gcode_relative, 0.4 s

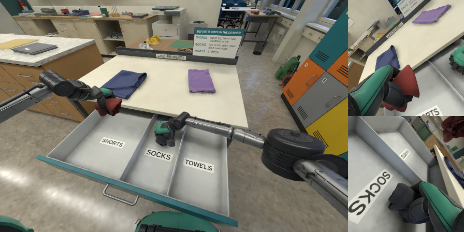R 528 113 665, 13 -3 -99, 19 98 0, 18, tips 16 29 125, 21 64 125, 4 61 125, -12 57 122, -28 58 109. L 532 340 866, 0 0 -100, -99 14 0, 19, tips 16 -28 124, 21 -63 125, 4 -62 125, -13 -57 122, -27 -59 109. Base. Head 6 36. Camera 172 9 1232, 68 8 -73, 10 -100 -2

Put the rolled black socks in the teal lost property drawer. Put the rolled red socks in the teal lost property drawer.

T1 G91 G1 X0.4 Y-0.1 Z-6.4 A0.0 B0.0 C0.0 S15.3
T2 G91 G1 X0.0 Y0.0 Z0.0 A0.0 B0.0 C0.0 S17.9
